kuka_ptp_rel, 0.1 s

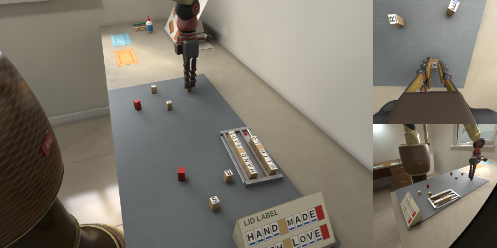R joints -34 55 30 59 0 35 -157, 603 388 55, 0 0 -100, -20 98 0, 17. Torso joints 413. Camera 443 -407 522, 14 75 -65, 98 -20 -2

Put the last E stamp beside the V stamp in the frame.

PTP_REL {A1 -0.01, A2 -0.52, A3 0.06, A4 0.36, A5 0.00, A6 0.11, A7 0.01}
GRIP(13.5)
